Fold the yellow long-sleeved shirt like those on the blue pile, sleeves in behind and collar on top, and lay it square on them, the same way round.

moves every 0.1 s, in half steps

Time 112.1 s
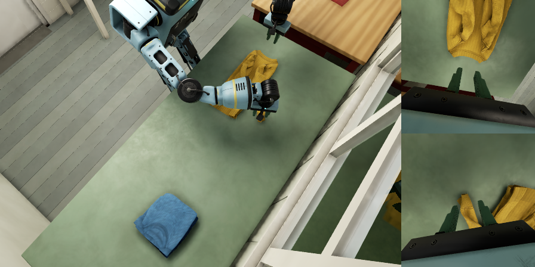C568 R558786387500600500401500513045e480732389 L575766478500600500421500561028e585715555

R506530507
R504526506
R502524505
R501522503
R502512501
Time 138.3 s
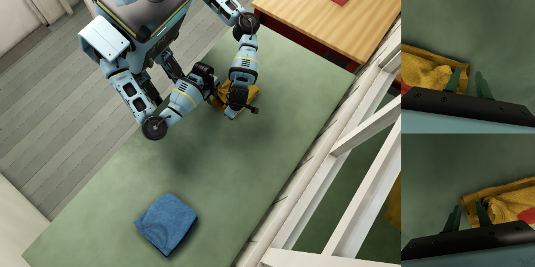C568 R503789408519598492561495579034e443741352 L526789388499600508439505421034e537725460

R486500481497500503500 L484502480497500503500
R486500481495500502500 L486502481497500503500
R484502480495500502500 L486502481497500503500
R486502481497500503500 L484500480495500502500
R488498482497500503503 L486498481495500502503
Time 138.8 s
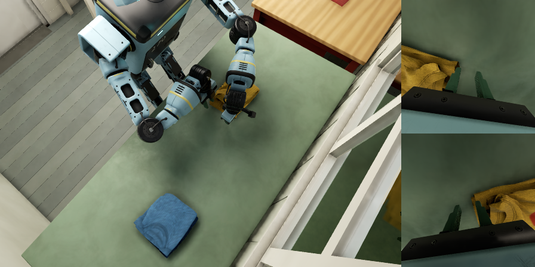C568 R499789403517598488561499579034e440740350 L522789383496600505439501421034e533725457

R492484488 L492484488
R497472497500500500504 L497470497500500500503
R500466500e509478493 L502464501
R502464501 L503466503
R507466509 L507466509
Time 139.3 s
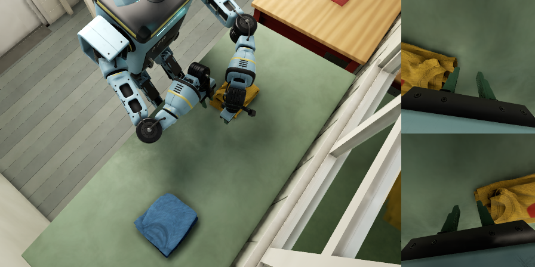C568 R498782401517598488561500579040e441736348 L521782381496600503439500421040e534722456

R514468519500500500503 L513468516500500500504
R518470520 L518470520
R518470520e532474511 L517470522
R515472521e532470511 L515472521
R513474521e530468510 L514472519
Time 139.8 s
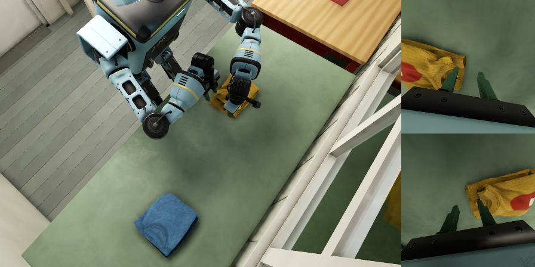C568 R502773407517598487561500579043e449731351 L525773387496600503439500421044e540718461

R508484512 L510484513
R503494503500500500503 L505494504
R501500498
hold
hold
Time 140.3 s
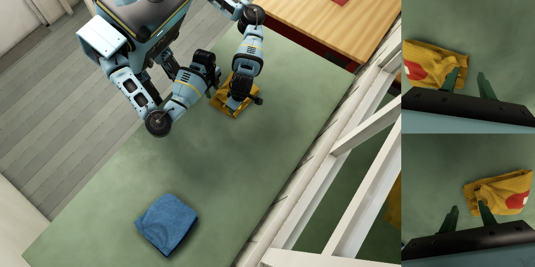C568 R503771408517598487561500579046e451728352 L526771388496600503439500421044e542717463

hold
R504510510501500503500 L508512512
R511520522501500503503 L517522522
R513526527501500503500 L521526528
R513524527501500503500 L521522528500500500503
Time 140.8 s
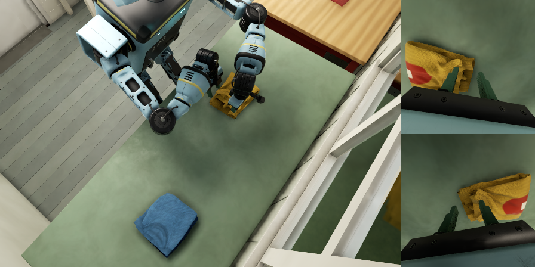C568 R505775413514598488561501579049e454730355 L530775393496600503439500421044e544719467

R511524526 L519524527
R512524524502498501500 L518524525
R508524516 L515526517
R505524509502500501500 L507526509
R502526505 L502526505
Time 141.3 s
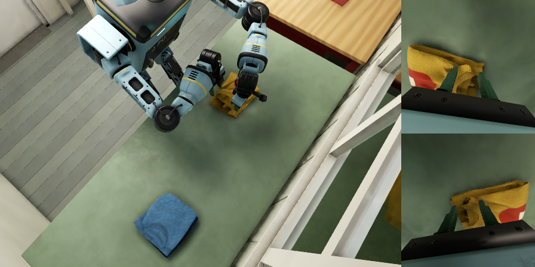C568 R507782417513599490560500580049e457734359 L533782398496600503439500421047e547722472

R501526503 L503524503
R502522501 L503520503
R500516500 L501518503
R500514500e500500500 L500516500
R500516500 L500514500
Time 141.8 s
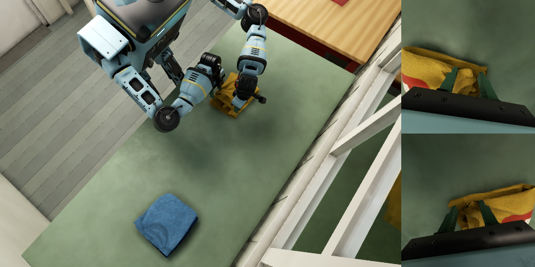C568 R508787418514599489560500580049e456737360 L534788398496600503439500421047e547725473

R500514500 L500514500
R500514500 L500514500
R500508500 L500510500
hold
R500500500 L500500500500500500497
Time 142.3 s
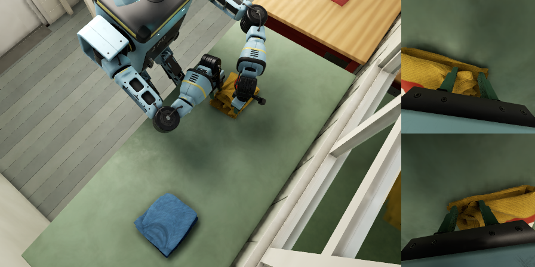C568 R508790418514599490560500580049e456738360 L534790398496600503439500421047e546727473

L500498500500500500509
hold
L500500500
hold
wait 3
R500500500500500500494 L500500500500500500494
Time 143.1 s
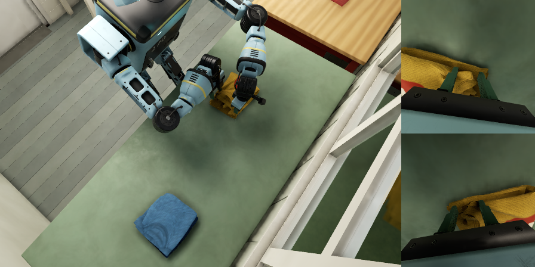C568 R508790418514599490560500580049e456738360 L534790398496600503439500421045e546727473

hold
hold
L498500499
R500500500500500500494 L498500499500500500495
hold
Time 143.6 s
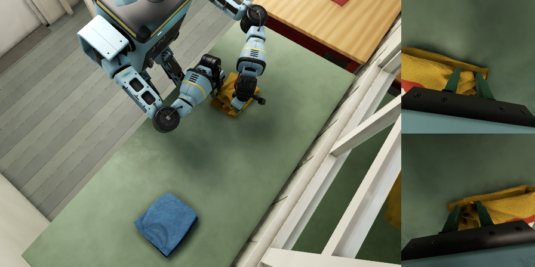C568 R508790418514599490560500580037e456738360 L534790398496600503439500421035e546727473

L499500502
hold
hold
R500500500500500500494 L500500500500500500495
hold
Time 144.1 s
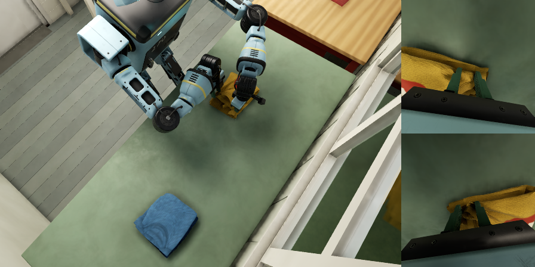C568 R508790418514599490560500580031e456738360 L534790398496600503439500421030e547727473

hold
L499500502
R501502498500500500494 L497500501500500500494
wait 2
L500502500
R500500500500500500494 L500502500500500500495
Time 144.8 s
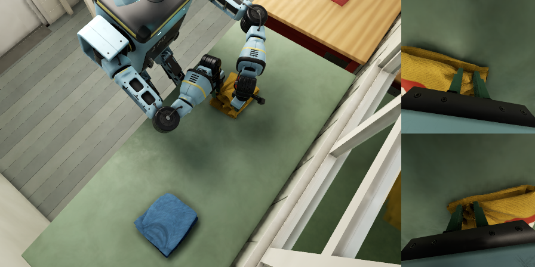C568 R508790417514599490560500580025e455738360 L533790399496600503439500421024e547727473

L499500502
hold
hold
R500500500500500500495 L500500500500500500494
hold
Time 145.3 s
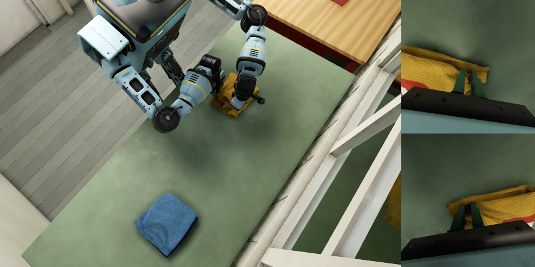C568 R508790417514599490560500580014e455738360 L533790399496600503439500421013e547727473

R500500500500500500495 L498500499500500500496
L497500501
R503500499500500500497
hold
R500500500500500500504 L500502500500498500497
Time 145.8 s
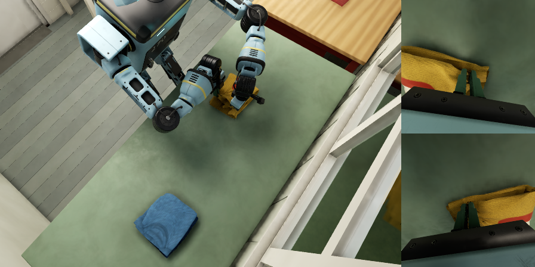C568 R508790417514599490560500580005e455738360 L533790399496600503439500421009e547727473

R500500500500500500495 L500502500500498500495
hold
L499500502
hold
L500500500500502500490
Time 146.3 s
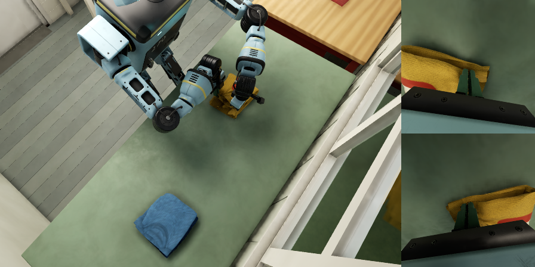C568 R508790417514599490560500580004e455738360 L533790399496600503440500420004e547727473

hold
hold
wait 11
R498498499 L500498496
R494496498 L501496492
R495496496 L505494489
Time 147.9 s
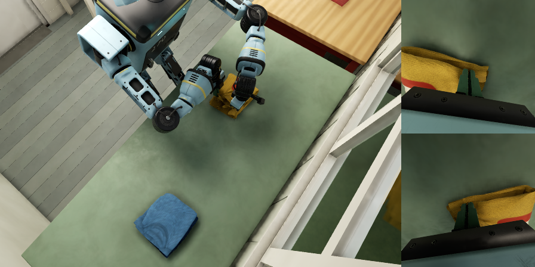C568 R508790417514599490560500580004e455738360 L533790398496600503439500421004e546727473

R495496496 L505494489
R495494496 L504496491500498500500
L504496491
R496500498 L503500493
R496504498 L500504496
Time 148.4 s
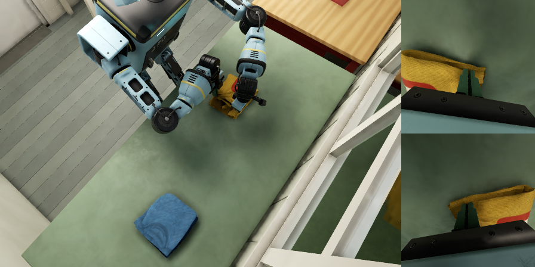C568 R507789416514599490560500580004e454737359 L534789396496600503440500420004e545726470

R497506497 L496506498
R499506497500502500510 L499506497500500500510
R497504497500502500505 L498504495500500500505
R496500494500500500503 L496502494500500500511
R494500493 L494500493
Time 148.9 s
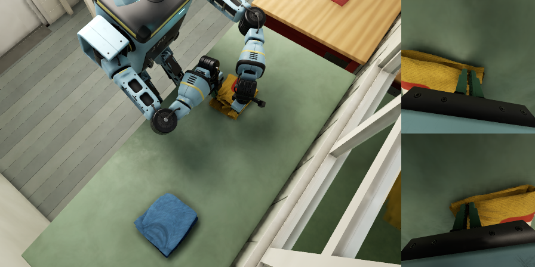C568 R506790415514599490561500579010e453738358 L533790395496600503440500420009e544726469

R496500494500500500514 L494500493500500500515
R496500494 L494500493
R495500491500500500508 L496500494500500500508
R495500491 L496500494
R494500493500500500508 L494500493500500500508
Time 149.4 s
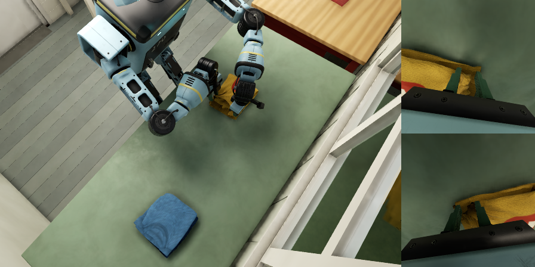C568 R504790413514599490561500579032e451738356 L532790393496600503440500420032e543726467

R496500494 L494500493
R494500493 L494500493
R493498491 L493498491
R490498487 L490498487
R489498485 L489498485
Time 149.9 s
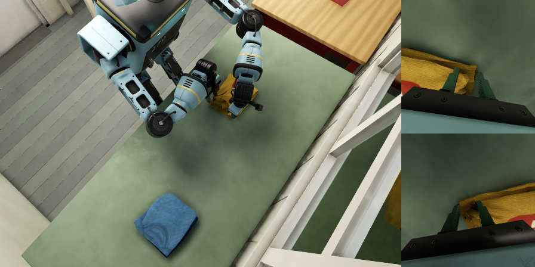C568 R502789411514599490561500579040e449738354 L530790391496600503440500420040e541726465

R488500486 L491498485
R490500487 L491498485
R492496488 L490498487
R496486494e500486494 L495488496
R502478501 L501476503
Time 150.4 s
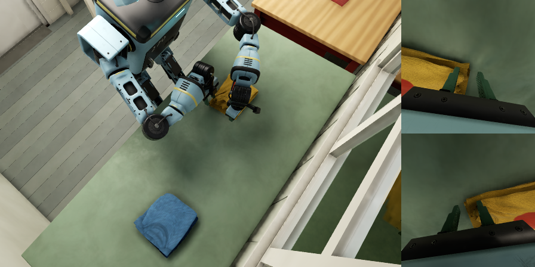C568 R500788408514599490561500579040e446736351 L527788387496600504440500420040e539725462

R506474507 L504472506
R507472505 L503472508
R507472505 L503472508
R507474505 L504474506
R503484503 L503484503
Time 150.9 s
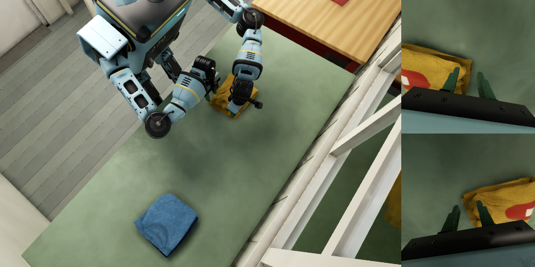C568 R502781409514599490561500579040e449733352 L528780389496600503440500420040e541722464

hold
hold
R504506506501500498500 L502508505
R508512512502500496500 L505514513503502499500
R510516513503500497500 L508516516503502497500
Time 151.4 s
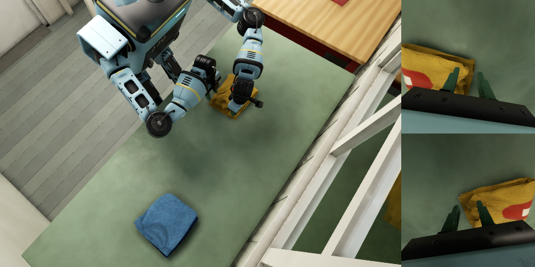C568 R503782411515598491561498579040e450733353 L529782391496600504439501421040e542722465

R510516513503500497500 L509516515504500495497
R509516515503500497500 L507516514503500497500
R509516515503500497500 L508516512503500497500
R507518509 L507518509503500499500
R503520503 L502520505
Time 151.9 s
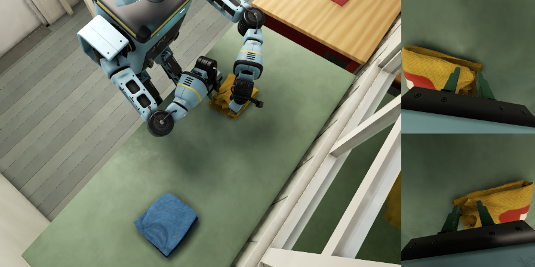C568 R505786414517598493561495579040e451737355 L531787394499600507439505421037e543724466

R501520503 L501520503
R501520503 L502520501501500498500
R501520503503500499500 L502520501
R501520503503500499497 L501520503
R500514500500500500508 L501512503
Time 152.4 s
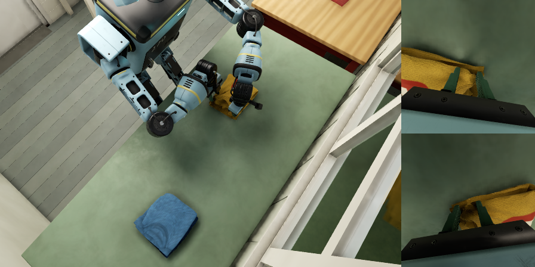C568 R505792415517598494561494579037e449740356 L532792395499600508439506421037e542727466

hold
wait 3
L500502500
R502502501 L500504500
R502504501 L500508500
R500506500 L500508500
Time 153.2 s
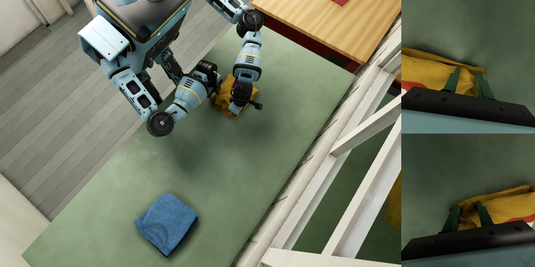C568 R506792415517598494561494579038e450740356 L532792395499600508439506421037e542727467

R501506498 L500508500
R503506499 L500508500
R503508499
R500508500 L499506502
hold
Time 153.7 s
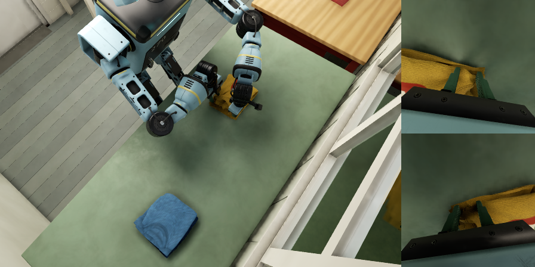C568 R506794414518598494560494579038e449741356 L532793395499600508439506421037e542727466

R500504500
R503504499 L500508500
R503506499
hold
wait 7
R500506500503500499500 L499508502
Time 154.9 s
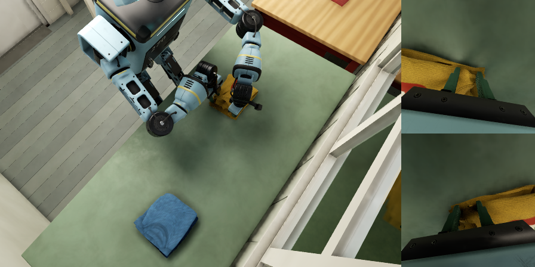C568 R506794415518598494560494579038e449741356 L532794395499600508439506421037e542728466

R502506501505500498500
R502506501506500496500
R502506501506500496500
hold
hold
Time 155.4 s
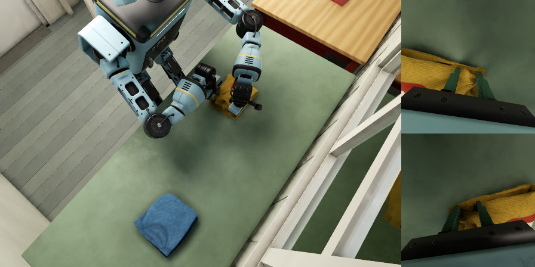C568 R506794415521598498560489579038e447742355 L532794395500600507439506421037e542728466

hold
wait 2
R502506501500500500497 L501508503502500501497
hold
R502506501499500502495 L501508503500500500496
R502506501
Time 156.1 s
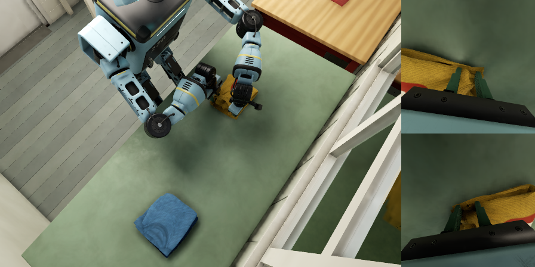C568 R507794415521598498560489579031e447742355 L532794395499600508439506421032e542728467

R502506501500500500497 L503508503500500500496
R502506501 L503508503
R502508501501502503496 L503508503502500501496
L502508505
R502506501499500502496 L503508503500500500496
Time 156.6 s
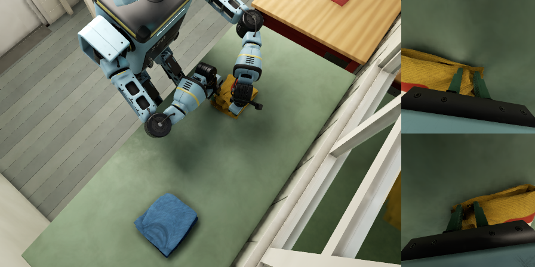C568 R507794415521598498560489579023e447742356 L532794396499600508439506421023e542728467

L503508503
R502508501500500500496 L503508503501500498495
L505508504
R500506500499500502496 L505508504500500500496
R502506501
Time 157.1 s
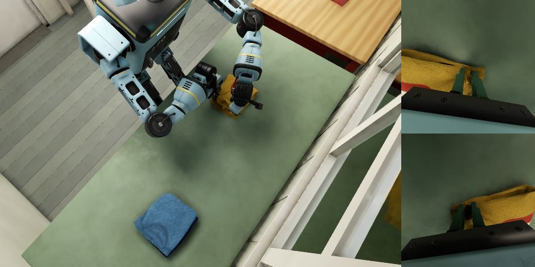C568 R507794416521598498560489579016e448742356 L532794396499600508439506421017e542728468

R501508503499500502496 L502508505500500500495
R501506503 L504508506
R502506501501500503496 L505510504502500501496
R502508501 L503508503
R502508501500502500494 L503508503500500500495
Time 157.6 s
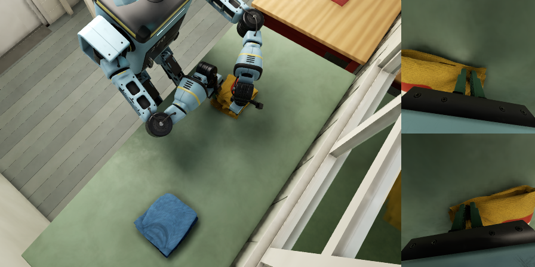C568 R508794416521598498560489579008e448742357 L533794397499600508439506421005e543728468

R502506501500502500494 L505508504500500500495
hold
R502508501 L503508503
hold
R500506500
hold
L501510503
hold
R500508500
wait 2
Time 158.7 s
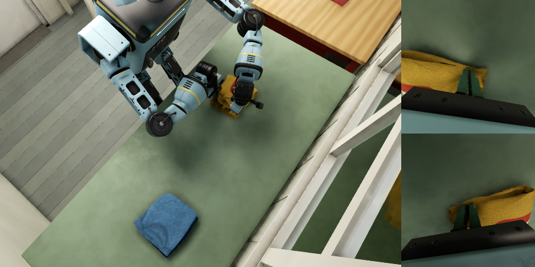C568 R508794417522598498560488579007e448743357 L533794397499600508439505421004e543728468

R500502500 L503504503
R500498500 L503500503
R502494501 L503496503
R502488501 L501490503
R502486501 L501486503
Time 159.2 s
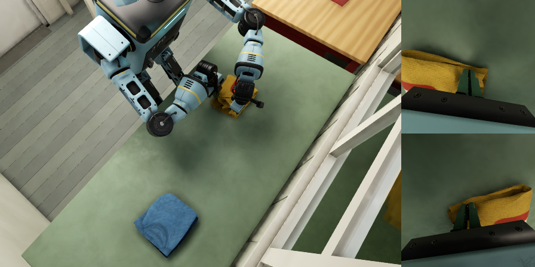C568 R508792417521598498560489579006e449742357 L533792397499600508439506421003e544727469

R502484501 L502484501
R501484503 L502484501
R501486503 L502484501
R501488503 L502488501
R502490501 L500490500
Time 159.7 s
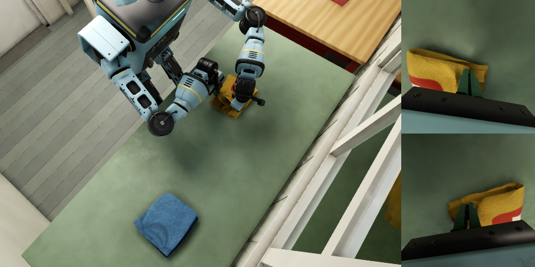C568 R508788417521598498561489579006e450740357 L534788398499600508439506421003e545725469

hold
R500498500
hold
hold
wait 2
R497500497497498503500 L499500497
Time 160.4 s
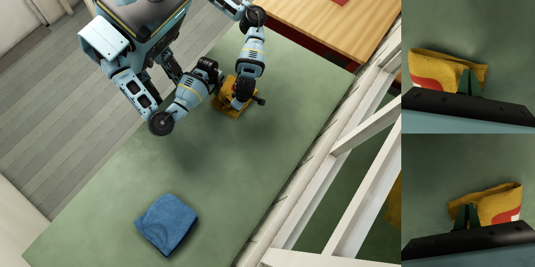C568 R508788417521598498560489579006e450740357 L534787398499600508439506421003e545725469

R495500496494498504500 L499500493
R493500495493500506500 L498500490498498499500
R493500495495500507503 L497500492498498499507
R494500493 L497502492
R495500491497500501509 L495502491497500501514
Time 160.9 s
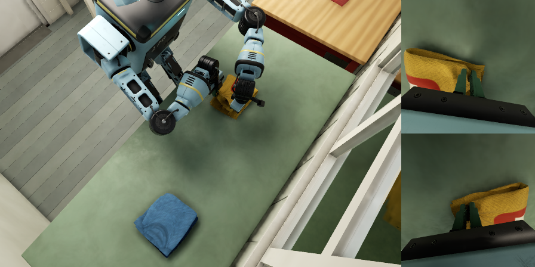C568 R507787416517598494560495580015e452739357 L533787395499600507440505420016e544725468

R493500491497500501500 L493500491
R494500493497500501509 L494500493497500501509
R494500493 L494500493
R494500493499500502509 L494500493499500502509
R495500491498500504500 L495500491
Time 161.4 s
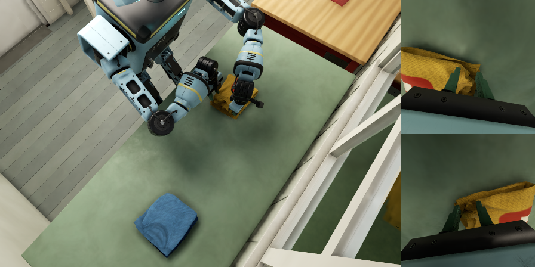C568 R505787414515598492560497580036e451738356 L531787393498600505440503420036e543725467

R493500491 L495502491497500501500
R491500490497500501500 L493500491
R489498489497500501500 L489498489499500502500
R490498487497500501500 L488496486499500502500
R490494487 L490494487497500501503
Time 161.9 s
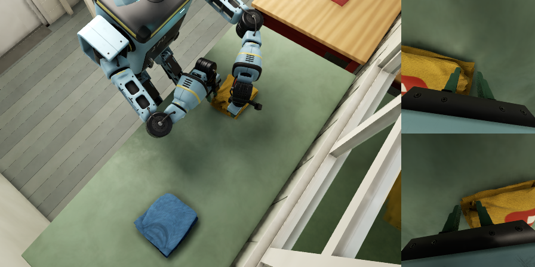C568 R503787410514598490560500580036e449738354 L529787390497600504440501420036e541725465

R492482492e499484491 L498482490
R496468500499500502504 L502468494500500500504
R497462503 L503462497
R496464505500498500500 L504462495500502500500
R494476504498490499500 L506474496499510502500
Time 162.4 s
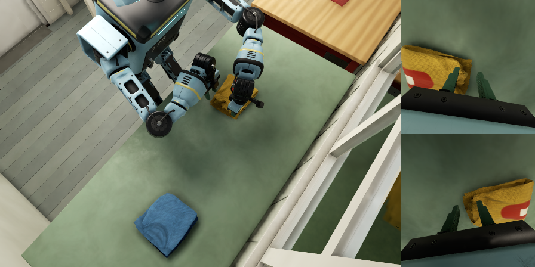C568 R501778411514598489559500581040e450733353 L529778389496600503438500421040e541721463

R493486506497482501500 L509486495500518504500
R494492508497478503500 L512492496501522507500
R494492510495476502500 L510492496500524506500
R494492510495474502500 L510494496500526506500
R494492510495472502503 L510494498501528507503
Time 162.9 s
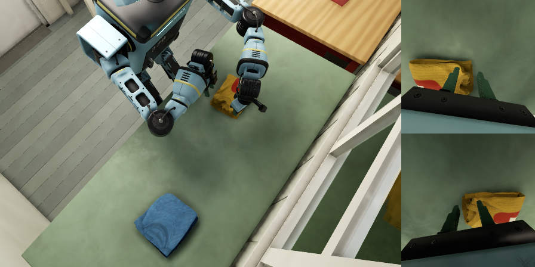C568 R499776413514598488539505592041e452731353 L532776388491600505422496437041e541719462

R494494508495472502500 L510494498501528507500
R494494508495470502500 L512492498500530506500
R496494509495470502500 L511494500500530506500
R496494509495470502500e508482501 L509494499501530507500
R498496510495468502500e508480501 L508496501501532507500
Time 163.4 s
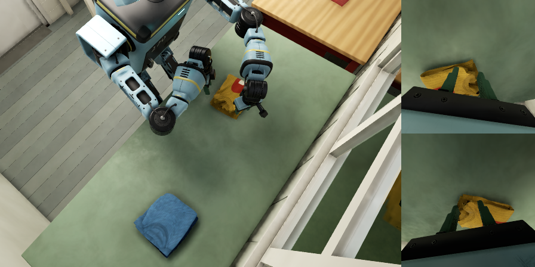C568 R498774415516598487511511599043e454727354 L535774387487599509408491462043e539718460

R499496508495468502500 L507496503500532506500
R500498506494468504500 L507498505501532509500
R501498507495468502500 L505498504501532509500
R504500506495468502500 L504500506498532506500
R505502504492468503500 L504500506495534507500
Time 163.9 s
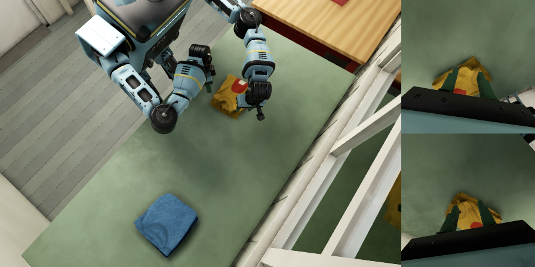C568 R499774417517598487480516597043e456724354 L536774389484598512402484492043e538717459

R507502505492468503500 L503502508497534507500
R506502507493468501500 L503502508497532507500
R507502505493468501500 L501504507495530507500
R507504505493468501503 L502504510495530507503
R508506506492470503500 L502504510497530507500
